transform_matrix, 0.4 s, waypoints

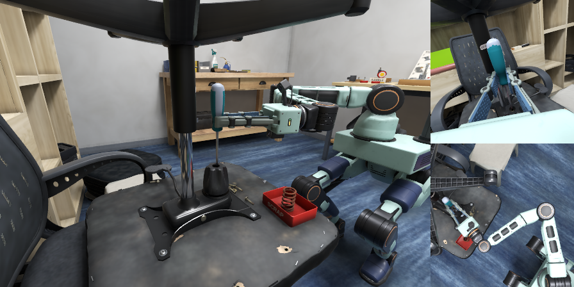R 700 -28 777, 96 -26 1, -26 -96 1, 21. Base. Camera 942 390 886, -45 -83 -33, -88 47 0
matrix: -0.004 -0.264 0.965 0.700 0.013 -0.965 -0.264 -0.028 1.000 0.011 0.008 0.777; gripper: 0.021
base: 0.000 0.000 0.000

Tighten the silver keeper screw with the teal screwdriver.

matrix: -0.004 -0.381 0.925 0.703 0.015 -0.925 -0.380 -0.028 1.000 0.013 0.009 0.775; gripper: 0.000
